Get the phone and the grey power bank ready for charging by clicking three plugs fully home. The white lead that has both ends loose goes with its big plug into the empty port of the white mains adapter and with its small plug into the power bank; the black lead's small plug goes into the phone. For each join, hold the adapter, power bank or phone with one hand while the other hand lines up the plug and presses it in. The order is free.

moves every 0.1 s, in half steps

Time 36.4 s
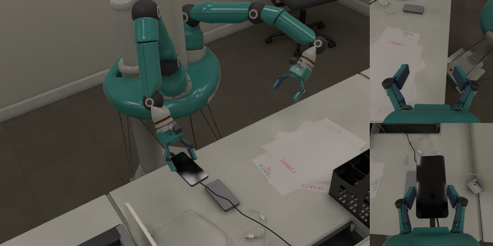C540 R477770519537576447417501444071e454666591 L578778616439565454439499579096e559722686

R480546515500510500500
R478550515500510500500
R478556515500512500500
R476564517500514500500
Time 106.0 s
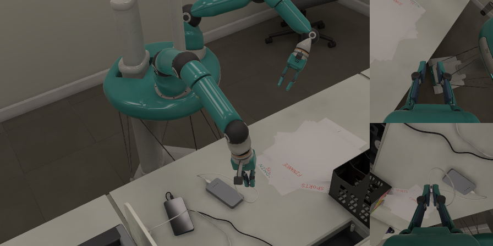C540 R530777504518598503404517522006e485698561 L583787643448565445415470544025e563709709

R500410520504498501500 L485494480508472522500
R508422542509496505500 L485496480508472522500
R517440562513492506500 L485496480509472520500
R524470580518488509500 L485496480509472520500
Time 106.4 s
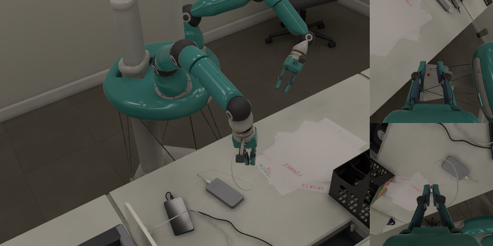C540 R532760512515598510403513520006e484690566 L580786638450561438414454523025e562707709

R527500592521486512500 L485494480508472522500
R532520594524484511500 L486494479508472522500
R534528593524486511500 L485496480511472521500
R533532590524486511500 L485496480511472521500
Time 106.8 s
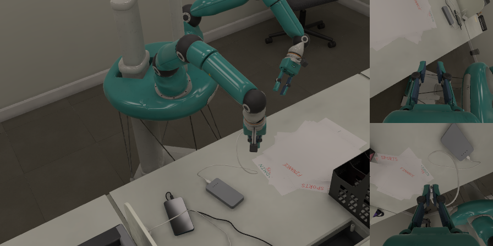C540 R539763533504596527401501510006e490689569 L577786634454558432421438501025e561705708

R532532589523486510500 L485496480508472522500
R532536589523486510500 L486496482508472522500
R532538589523486510500 L486496482509472520500
R531538586523486510500 L485494480509472520500
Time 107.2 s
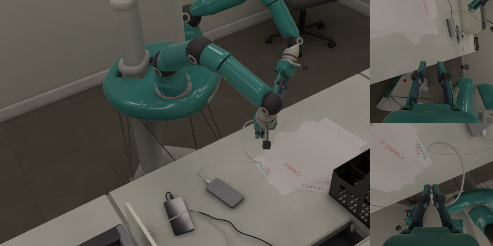C540 R546772553492590543400492499006e499693571 L574785629460555427435427480025e560702708

R531540586521488509500 L485494480508472522500
R531542586521488509500 L485496480508472522500
R531544583520486510500 L485496480509474520500
R530544582520486510500 L485494480509474520500
